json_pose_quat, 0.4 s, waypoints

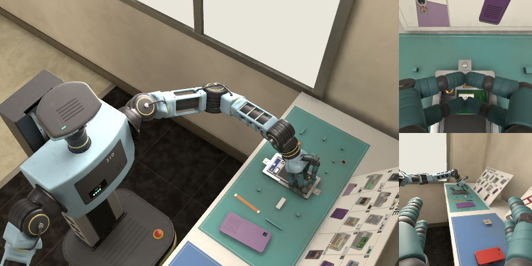R 391 -335 289, 27 96 -7, 96 -26 10, 112, tips 19 -66 131, 19 66 131, -19 66 131, -19 -66 131. L 634 410 29, 62 -1 -79, -1 -100 0, 0, tips 19 6 109, 19 -7 109, -19 -7 108, -19 6 108. Base. Camera 763 -325 1290, -36 45 -82, 80 59 -3
{"right": {"position": [0.391, -0.335, 0.289], "rotation": [0.384, -0.561, -0.470, -0.564], "gripper": 0.112, "thumb": [0.019, -0.066, 0.131], "index": [0.019, 0.066, 0.131], "middle": [-0.019, 0.066, 0.131], "ring": [-0.019, -0.066, 0.131]}, "left": {"position": [0.634, 0.410, 0.029], "rotation": [0.003, 0.945, -0.007, 0.328], "gripper": 0.000, "thumb": [0.019, 0.006, 0.109], "index": [0.019, -0.007, 0.109], "middle": [-0.019, -0.007, 0.108], "ring": [-0.019, 0.006, 0.108]}, "base": [0.000, 0.000, 0.000]}

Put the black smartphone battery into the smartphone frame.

{"right": {"position": [0.392, -0.335, 0.289]}, "left": {"position": [0.634, 0.410, 0.039], "rotation": [0.002, 0.944, -0.007, 0.329], "gripper": 0.002, "thumb": [0.019, 0.012, 0.111], "index": [0.019, -0.012, 0.111], "middle": [-0.019, -0.011, 0.110], "ring": [-0.019, 0.011, 0.110]}, "base": [0.000, 0.000, -0.001]}
